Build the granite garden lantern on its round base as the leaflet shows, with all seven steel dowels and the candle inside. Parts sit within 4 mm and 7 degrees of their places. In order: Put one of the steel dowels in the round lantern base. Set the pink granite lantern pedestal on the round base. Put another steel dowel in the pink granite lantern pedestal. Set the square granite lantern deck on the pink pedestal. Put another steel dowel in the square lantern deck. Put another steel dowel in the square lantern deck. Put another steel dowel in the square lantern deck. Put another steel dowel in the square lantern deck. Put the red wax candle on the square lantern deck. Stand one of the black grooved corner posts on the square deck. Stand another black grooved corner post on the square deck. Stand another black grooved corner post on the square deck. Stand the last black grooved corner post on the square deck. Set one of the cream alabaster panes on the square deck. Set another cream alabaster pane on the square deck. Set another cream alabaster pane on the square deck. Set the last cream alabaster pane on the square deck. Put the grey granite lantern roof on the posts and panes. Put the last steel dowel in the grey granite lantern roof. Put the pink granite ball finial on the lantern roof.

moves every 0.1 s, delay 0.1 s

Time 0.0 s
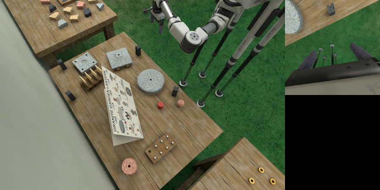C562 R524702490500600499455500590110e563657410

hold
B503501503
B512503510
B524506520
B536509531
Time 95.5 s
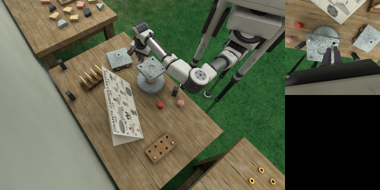C562 R498701414500600499412501548011e556650346

R500510501
R500505500
hold
R500501500
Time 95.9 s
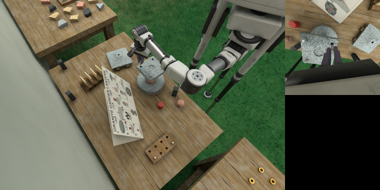C562 R497704415500600500412500548011e556652345

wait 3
R500501500
R501503500
R501505500
R501506499
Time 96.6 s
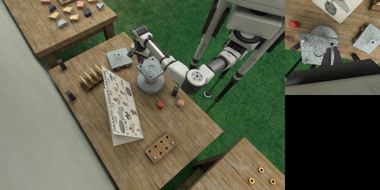C562 R498705415500600500412500548011e556652345

R501506500
R501506500
R501506500
R500506500
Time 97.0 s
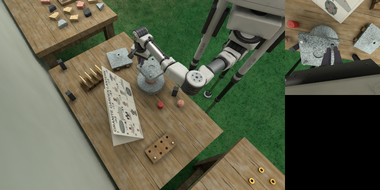C562 R498708415500600500412500548011e556654345

R500506500
R500506500
R500506500e501499499
R500506500
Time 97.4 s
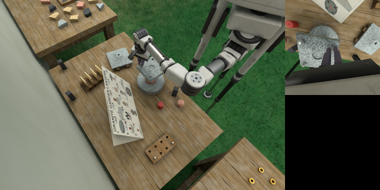C562 R498710415500600500412500548011e556655345

R500506499
R499506500
R499506500
R500506500
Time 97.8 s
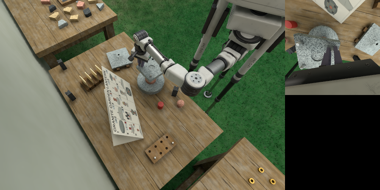C562 R498713415500600500412500548011e556655345

R500504500
R500502500
R500502500
hold
hold
R500500500
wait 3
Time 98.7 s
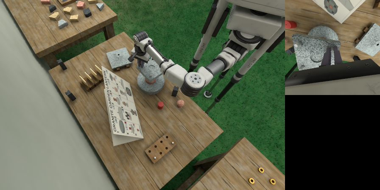C562 R498714415500600500412500548011e556656345

R500500500500500500521
hold
hold
hold
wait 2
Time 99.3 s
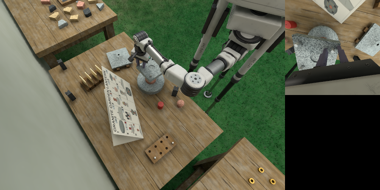C562 R498714415500600500412500548032e556656345

R500497500
R500488500
R501478495
R503468484
R505470470e518485483
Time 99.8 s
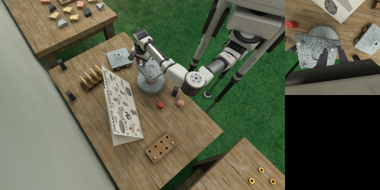C562 R498708414500600500412500548032e558653343

R507485456e526492475
R508502447e532502470
R509511443e534507470
R508513443e535509472
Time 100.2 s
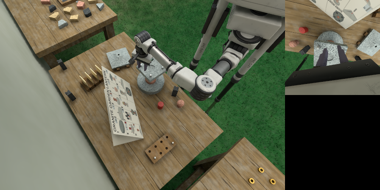C562 R501703396500600500412500548032e569652333

R508514443e533509476
R509514444e532509479
R509514443e534508480
R509514443e532508483
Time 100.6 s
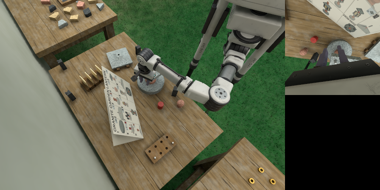C562 R504709373500600500412500548032e583655324

R509513443e531509485
R508513444e527509488
R508513443e528507489
R509514443e526505491
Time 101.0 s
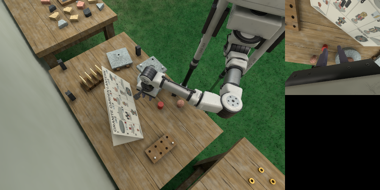C562 R508714350500600500412500548032e594659318

R509513443
R508513444
R508513444
R509514443500500501500e515504496
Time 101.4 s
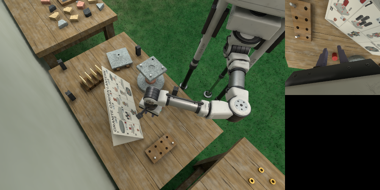C562 R511719328501600500412500548032e602662316

R509514443
R508513443
R509514444
R509514443
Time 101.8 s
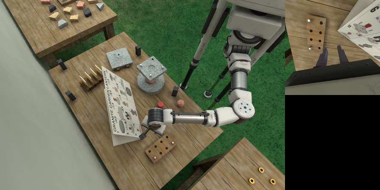C562 R515725305500600501412500548032e605665315

R508516445e496506502
R507522450e492508503
R505532460e490512504
R503538474499500500500
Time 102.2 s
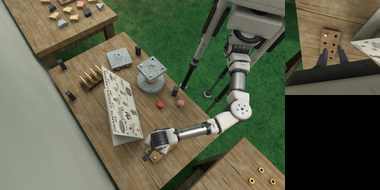C562 R518732284500600501412500548032e602669316

R501531487
R500520496
R499511500
R499506500
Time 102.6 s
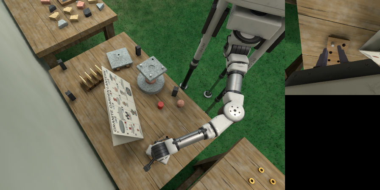C562 R519744279500600501412500548032e600673317

hold
R500501500
hold
hold
R499508500
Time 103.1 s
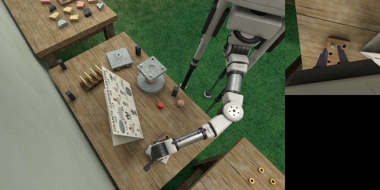C562 R519745279500600500412500548032e600674317

R499516501499500500500
R500519501
R500514500
R500509499
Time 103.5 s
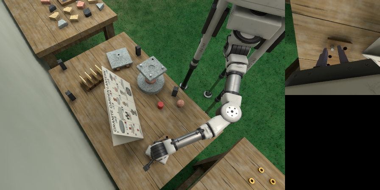C562 R519751279500600499412500548032e599677318

R500506500
hold
R500502500
hold
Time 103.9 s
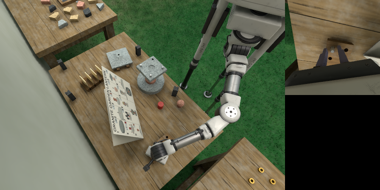C562 R519752279500600499412500548032e599678318

hold
hold
R501500500500499499468
hold
R500500500500500500500
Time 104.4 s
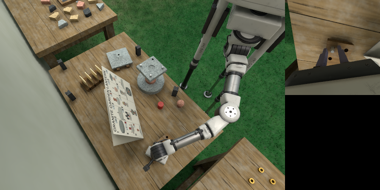C562 R519753279501600499412501547032e599678318

hold
hold
hold
R500498500
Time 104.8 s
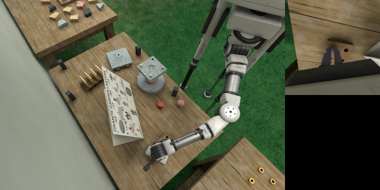C562 R519753279500600499412501548011e599678318

R500490500
R500479501e504487497
R500466506e508481495
R500458515e512478494
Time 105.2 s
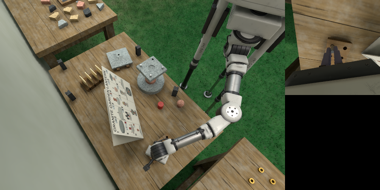C562 R519745280500600499412501548011e600674317

R499460529e516478494
R499467541
R500475550
R500479553
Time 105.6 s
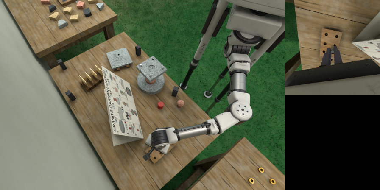C562 R518731294500600499412501548011e607667315

R499482555e506490498
R499483555
R499483555
R499482555
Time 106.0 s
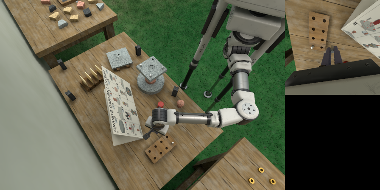C562 R518724315500600499412501547011e609663314

R499482555e493492501
R499483555501500499500
R499482555
R500484555e484491504
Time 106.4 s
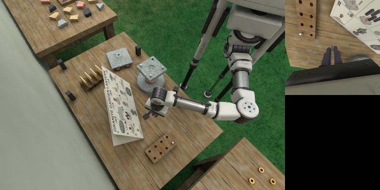C562 R518717337500600499412501547011e606661315

R500482554e484489504
R499482554e479489506
R499481555e477489507
R499483554e474491509
